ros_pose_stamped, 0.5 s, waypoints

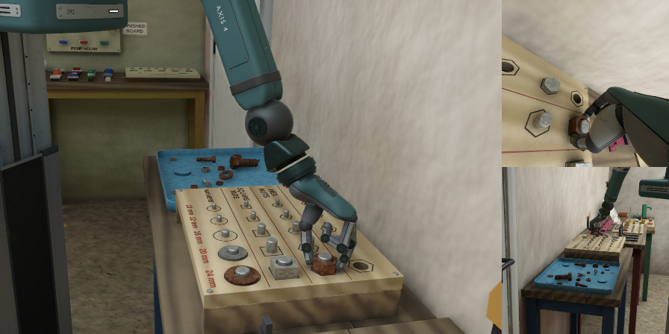R 690 -108 93, 1 -18 -98, 100 6 0, 19, tips 15 23 124, 15 69 126, 6 45 63. Base. Camera 817 -826 486, -32 89 -32, 93 36 5
pose: {position: {x: 0.6903, y: -0.1081, z: 0.0926}, orientation: {x: 0.685, y: 0.724, z: -0.062, w: 0.064}}
gripper: {position: 0.0189}
thumb: {thumb_x: 0.0153, thumb_y: 0.0228, thumb_z: 0.1243}
index: {index_x: 0.0154, index_y: 0.0688, index_z: 0.1257}
middle: {middle_x: 0.0064, middle_y: 0.0446, middle_z: 0.0629}
base: {forward: 0.0000, left: 0.0000, turn_left: 0.000}

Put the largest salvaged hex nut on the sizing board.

pose: {position: {x: 0.6903, y: -0.1085, z: 0.0925}, orientation: {x: 0.685, y: 0.723, z: -0.063, w: 0.063}}
gripper: {position: 0.0283}
thumb: {thumb_x: 0.0151, thumb_y: 0.0156, thumb_z: 0.1245}
index: {index_x: 0.0151, index_y: 0.0773, index_z: 0.1259}
middle: {middle_x: 0.0064, middle_y: 0.0436, middle_z: 0.0659}
base: {forward: 0.0002, left: 0.0000, turn_left: 0.000}
